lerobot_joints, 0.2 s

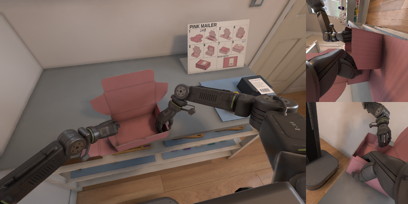R joints 59 42 -85 82 112 -67 -66, 429 -138 24, -29 -2 -96, -14 99 2, 11, tips 14 33 103, 18 56 104, 4 57 104, -10 58 101, -24 58 92. L joints 21 47 -51 111 52 -29 -59, 477 98 44, 66 -11 -75, 3 99 -12, 0, tips 13 -34 104, 18 -44 106, 4 -44 106, -11 -43 102, -23 -40 91. Torso joints 757. Base. Head -11 50. Camera 128 -15 622, 62 -13 -77, -20 -98 0
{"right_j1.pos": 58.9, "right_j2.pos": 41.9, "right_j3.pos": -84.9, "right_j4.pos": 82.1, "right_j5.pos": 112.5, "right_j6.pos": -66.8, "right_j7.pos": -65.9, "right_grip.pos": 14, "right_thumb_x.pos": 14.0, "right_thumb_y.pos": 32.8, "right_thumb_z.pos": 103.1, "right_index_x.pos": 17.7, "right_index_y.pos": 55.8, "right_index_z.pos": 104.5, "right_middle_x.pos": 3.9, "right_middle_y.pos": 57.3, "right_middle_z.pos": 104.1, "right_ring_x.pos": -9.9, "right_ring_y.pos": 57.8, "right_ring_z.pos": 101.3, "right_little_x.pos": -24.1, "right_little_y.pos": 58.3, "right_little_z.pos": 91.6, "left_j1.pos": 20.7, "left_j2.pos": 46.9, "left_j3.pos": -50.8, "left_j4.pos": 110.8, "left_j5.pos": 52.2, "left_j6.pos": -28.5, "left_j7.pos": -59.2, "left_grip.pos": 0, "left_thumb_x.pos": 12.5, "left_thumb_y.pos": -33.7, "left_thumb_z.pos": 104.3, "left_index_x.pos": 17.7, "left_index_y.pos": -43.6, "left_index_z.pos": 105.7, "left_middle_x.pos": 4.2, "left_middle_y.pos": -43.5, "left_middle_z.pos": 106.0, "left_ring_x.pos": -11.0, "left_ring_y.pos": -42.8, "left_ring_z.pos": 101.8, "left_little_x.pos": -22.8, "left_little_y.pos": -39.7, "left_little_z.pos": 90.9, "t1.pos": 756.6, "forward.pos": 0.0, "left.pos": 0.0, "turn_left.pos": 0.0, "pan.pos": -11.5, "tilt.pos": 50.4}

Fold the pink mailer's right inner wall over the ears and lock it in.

{"right_j1.pos": 57.4, "right_j2.pos": 44.0, "right_j3.pos": -83.6, "right_j4.pos": 84.6, "right_j5.pos": 112.8, "right_j6.pos": -63.8, "right_j7.pos": -67.8, "right_grip.pos": 0, "right_thumb_x.pos": 16.7, "right_thumb_y.pos": 59.5, "right_thumb_z.pos": 88.2, "right_index_x.pos": 16.9, "right_index_y.pos": 43.9, "right_index_z.pos": 100.8, "right_middle_x.pos": 3.9, "right_middle_y.pos": 54.8, "right_middle_z.pos": 103.2, "right_ring_x.pos": -9.9, "right_ring_y.pos": 55.8, "right_ring_z.pos": 101.3, "right_little_x.pos": -22.7, "right_little_y.pos": 57.7, "right_little_z.pos": 91.5, "left_j1.pos": 20.5, "left_j2.pos": 46.9, "left_j3.pos": -50.8, "left_j4.pos": 110.8, "left_j5.pos": 52.3, "left_j6.pos": -28.3, "left_j7.pos": -59.2, "left_grip.pos": 0, "left_thumb_x.pos": 16.6, "left_thumb_y.pos": -60.9, "left_thumb_z.pos": 90.9, "left_index_x.pos": 16.2, "left_index_y.pos": -23.3, "left_index_z.pos": 94.9, "left_middle_x.pos": 4.2, "left_middle_y.pos": -38.5, "left_middle_z.pos": 103.7, "left_ring_x.pos": -9.5, "left_ring_y.pos": -35.8, "left_ring_z.pos": 97.9, "left_little_x.pos": -22.6, "left_little_y.pos": -39.7, "left_little_z.pos": 90.9, "t1.pos": 756.6, "forward.pos": -0.1, "left.pos": 0.0, "turn_left.pos": 0.0, "pan.pos": -11.4, "tilt.pos": 50.4}
